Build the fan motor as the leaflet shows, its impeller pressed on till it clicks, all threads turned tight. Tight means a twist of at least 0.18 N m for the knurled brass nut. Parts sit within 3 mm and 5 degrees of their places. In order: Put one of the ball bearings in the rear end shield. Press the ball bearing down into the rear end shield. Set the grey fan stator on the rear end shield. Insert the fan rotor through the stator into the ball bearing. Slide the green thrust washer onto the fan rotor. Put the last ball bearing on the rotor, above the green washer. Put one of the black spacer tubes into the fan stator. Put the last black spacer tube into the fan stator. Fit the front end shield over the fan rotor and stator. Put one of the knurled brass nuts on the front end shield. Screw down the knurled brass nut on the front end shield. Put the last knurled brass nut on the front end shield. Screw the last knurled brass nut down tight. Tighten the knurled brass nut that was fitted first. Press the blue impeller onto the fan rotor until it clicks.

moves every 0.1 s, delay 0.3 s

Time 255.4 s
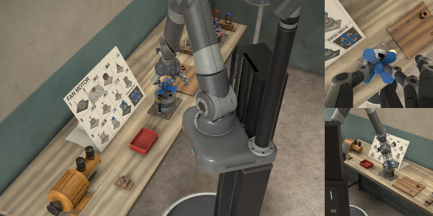C543 R504824641493596525591496541020t500477675i530598675m500521677r470595676e525672576

R500505500
R500505499
hold
R500501500
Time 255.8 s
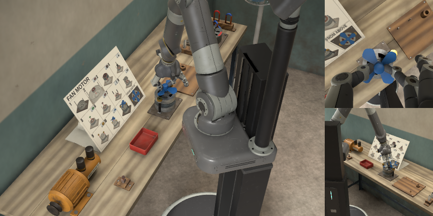C543 R504826641493596525591496541020t500477675i530598675m500521677r470595676e524673578

hold
hold
hold
hold
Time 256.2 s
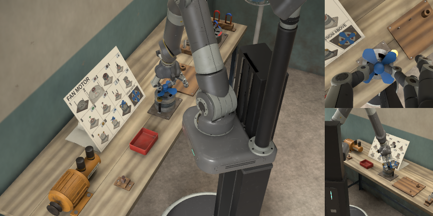C543 R504827641493596526591496541020t500477675i530598675m500521677r470595676e524673579

R500504499
R500507499
R501509499
R501511499
R501514499
R501515499
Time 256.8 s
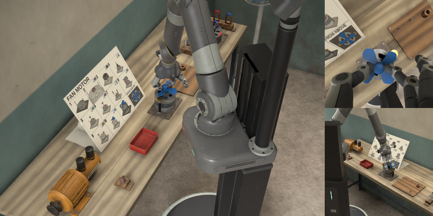C543 R504827641492596526591496541020t500477675i530598675m500521677r470595676e524674580

R501515499
R502516499
R502517499
R502517499
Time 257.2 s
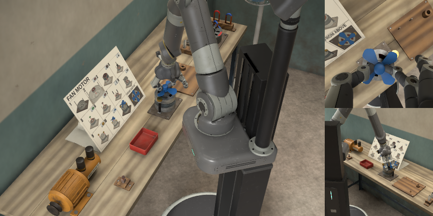C543 R503828641492596527591496541020t500478674i530598675m500522676r470595676e524674580

hold
R502517499
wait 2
R502511499
R502505499
R502501499
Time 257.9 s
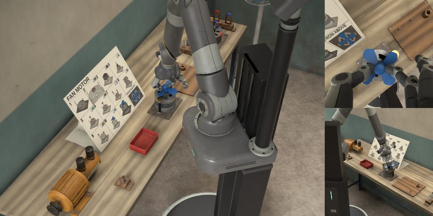C543 R503828641492596527591496541020t500479673i530598675m500522676r470595676e523674580

R502498499
hold
R501499500
hold
